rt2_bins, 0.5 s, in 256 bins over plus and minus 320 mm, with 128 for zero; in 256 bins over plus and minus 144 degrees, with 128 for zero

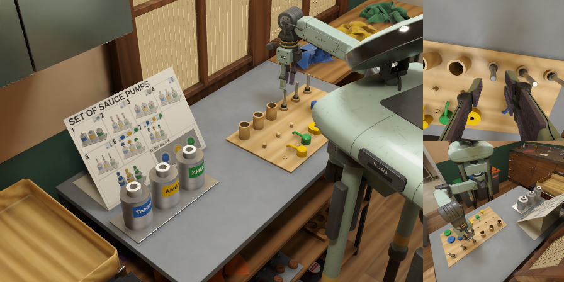R 750 -182 126, 0 0 -100, 43 -90 0, 37. Base. Camera -486 831 1042, 70 -39 -60, -50 -86 -3

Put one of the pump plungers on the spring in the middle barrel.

0 128 128 114 128 128 128 196 128 128 128
